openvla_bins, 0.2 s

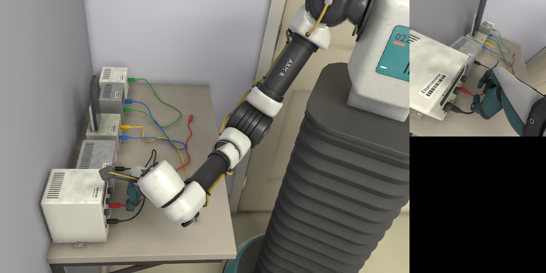R -188 158 903, -40 71 58, -9 -66 75, 7, tips 17 31 106, 18 63 108, 7 43 73, -10 40 64, -21 39 58. Base. Camera 786, 9 -76 -65

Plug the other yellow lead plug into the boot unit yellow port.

142 123 126 128 101 117 24 128 128 128 128 128 128 127 128 129 128 128 128 128 128 128 128 128 128
